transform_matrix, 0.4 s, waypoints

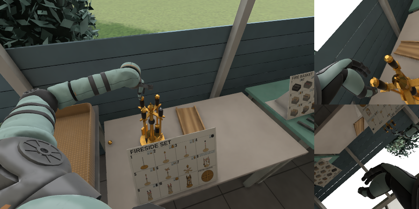R 460 -438 438, 97 -26 -2, 26 96 -5, 16, tips 13 25 105, 20 54 105, 6 53 105. L 498 411 355, 0 0 -100, -89 -45 0, 36, tips 12 -15 104, 20 -63 106, 6 -64 105. Base. Head 32 44. Camera 65 44 830, 61 38 -69, 53 -85 0
right matrix: -0.028 0.259 0.966 0.460 -0.044 0.965 -0.260 -0.438 -0.999 -0.050 -0.015 0.438; gripper: 0.016; thumb: 0.013 0.025 0.105; index: 0.020 0.054 0.105; middle: 0.006 0.053 0.105
left matrix: 0.453 -0.892 -0.002 0.498 -0.892 -0.453 0.003 0.411 -0.003 0.000 -1.000 0.355; gripper: 0.036; thumb: 0.012 -0.015 0.104; index: 0.020 -0.063 0.106; middle: 0.006 -0.064 0.105
base: 0.000 0.000 0.000
head: 0.559 0.760

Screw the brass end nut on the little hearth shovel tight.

right middle: 0.006 0.054 0.105
left matrix: 0.453 -0.892 0.001 0.497 -0.892 -0.453 0.003 0.411 -0.003 -0.002 -1.000 0.339; index: 0.020 -0.063 0.105
head: 0.557 0.760
